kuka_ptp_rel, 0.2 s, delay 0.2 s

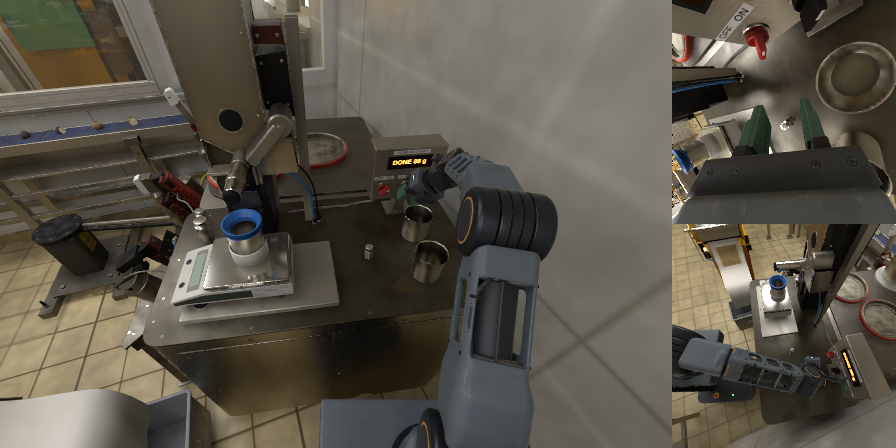R joints 13 42 73 40 52 -26, 680 -47 185, 42 42 -81, -3 -88 -47, 38. Torso joints 519. Base. Camera 22 166 701, 72 0 -69, 0 -100 0

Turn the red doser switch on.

PTP_REL {A1 -1.83, A2 -6.90, A3 7.72, A4 -13.59, A5 -4.28, A6 9.21}
GRIP(49.9)
